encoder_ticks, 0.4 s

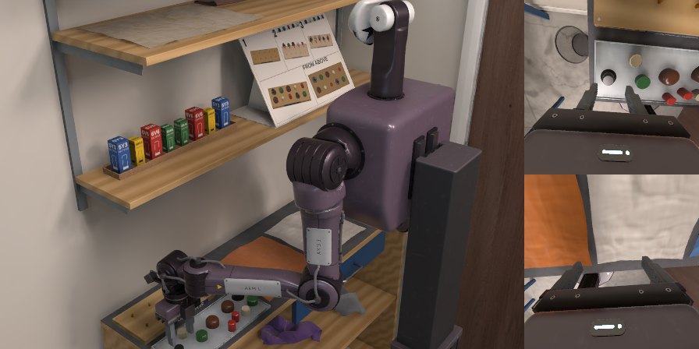R joints -6 -8 20 104 -45 -97 24, 392 -264 922, 0 0 -100, 0 -100 0, 110. L joints -6 -4 27 97 -20 -90 -8, 387 357 887, 0 -1 -100, 0 -100 1, 51. Torso joints 916. Base. Camera -575 1154 1966, 58 -68 -45, -76 -64 -1
1974,1960,2279,3228,1536,945,2318,110,1981,2008,2359,3152,1821,1021,1961,51,916,0,0,2048

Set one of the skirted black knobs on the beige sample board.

1974,1960,2278,3228,1536,945,2318,110,1982,2010,2363,3148,1821,1024,1958,51,916,0,0,2048
